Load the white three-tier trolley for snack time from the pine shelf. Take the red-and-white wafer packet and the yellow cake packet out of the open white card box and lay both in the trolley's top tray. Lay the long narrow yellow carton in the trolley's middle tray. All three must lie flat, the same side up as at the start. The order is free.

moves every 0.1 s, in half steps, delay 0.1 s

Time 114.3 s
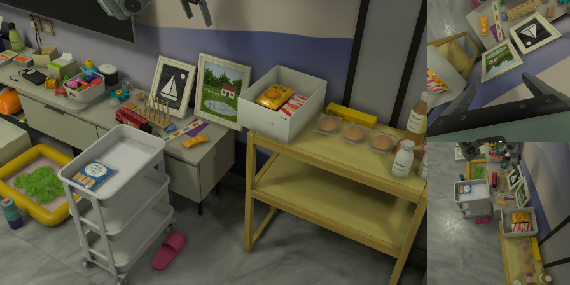C540 R482713686525595516435505576110e415651651

hold
B497497497
B490491491
B479483482
B469475474
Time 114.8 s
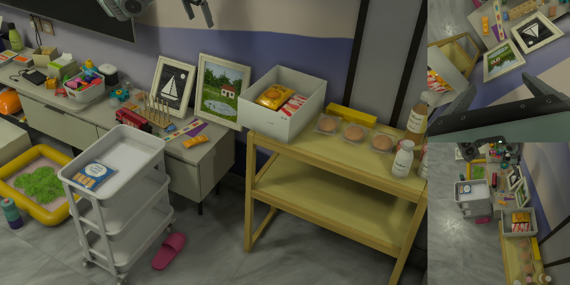C540 R485713682526595515436505577110e416651649

B462468468
B457464463
B453462460
B453462460
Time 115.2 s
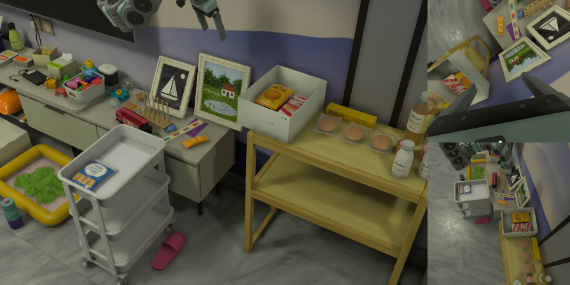C540 R499713653527595513445505583110e426651629

B455464462
B460467465
B467472471
B475479478
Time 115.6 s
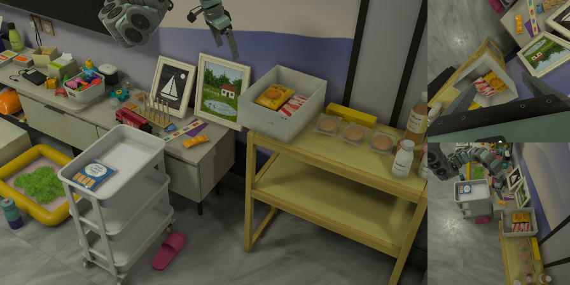C540 R510713619528595509455505589110e435651604

B485488487
B494496495
hold
hold
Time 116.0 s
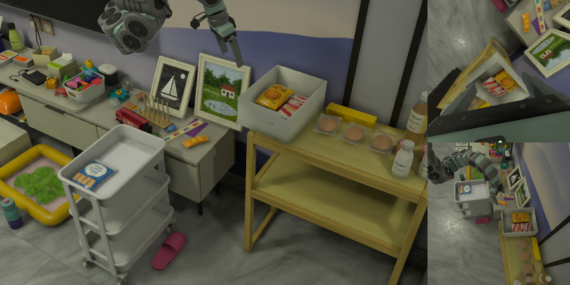C540 R512713609529595509458504590110e438651593

hold
hold
R501500502499498498481
R511504507492494496500e514522507
R522508510483486496500e527532514
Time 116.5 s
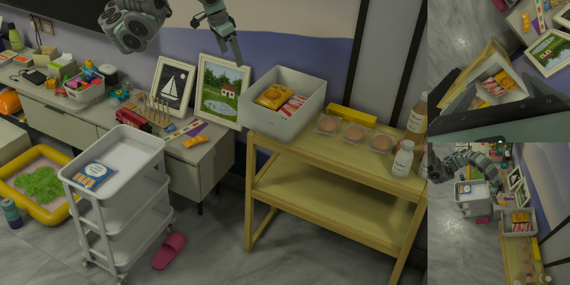C540 R513713610529595508457505590110e438651594

R537512516471476496500
R544516518461466497500
R547520521456456501500
R544522518454452505500e558508537
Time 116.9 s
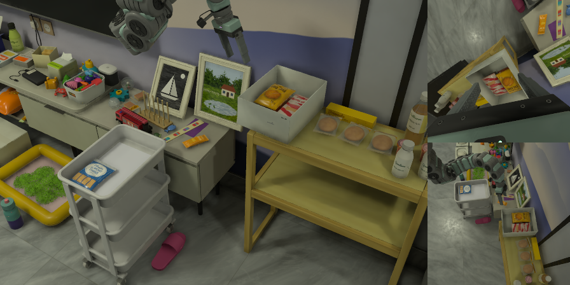C540 R518715612531595496447521582092e446658599

R541518515456448506500e547498531
R536516514457446508500e546500524
R530518511458444509500e535512517
R529516509458444509500
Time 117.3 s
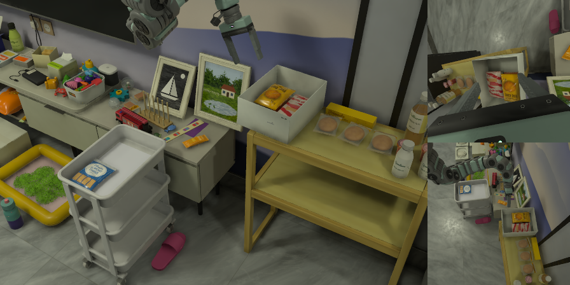C540 R528720616535590472420544541091e457660606

R524514506458444507500
R522514505459444504500
R517516501462442501500
R517514501463442497500
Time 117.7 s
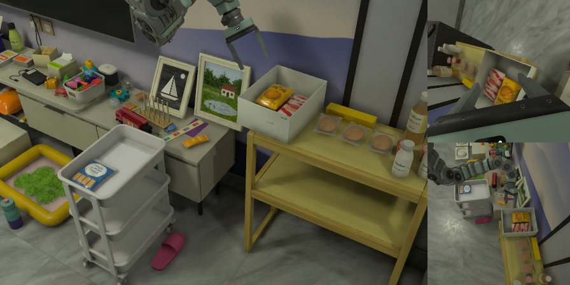C540 R534723617545580461411545491091e462665608

R513514502464440491500
R511512504466438487500
R510512505470436481500
R510510502475436477500
